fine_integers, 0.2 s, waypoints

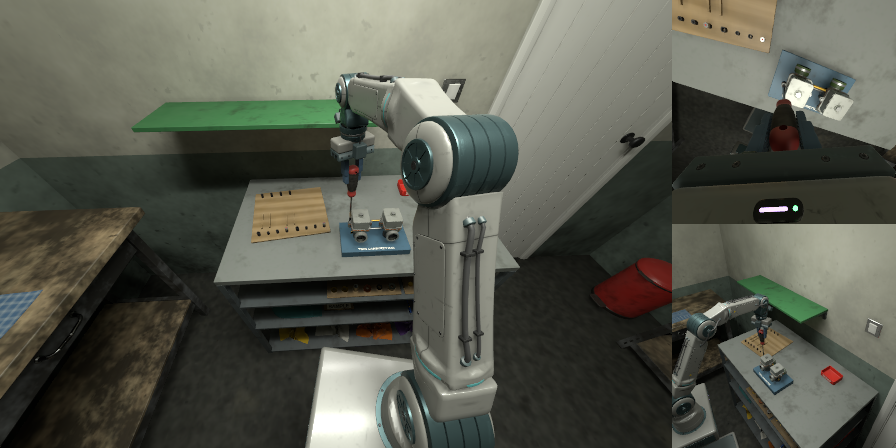R 564 189 292, -6 -3 -100, 59 -81 -1, 31. Camera 3 161 673, 69 9 -72, 13 -99 0
56406,18874,29158,29742,9656,-993,3133

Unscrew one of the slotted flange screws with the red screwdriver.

56766,19138,29047,29740,9687,-865,2259
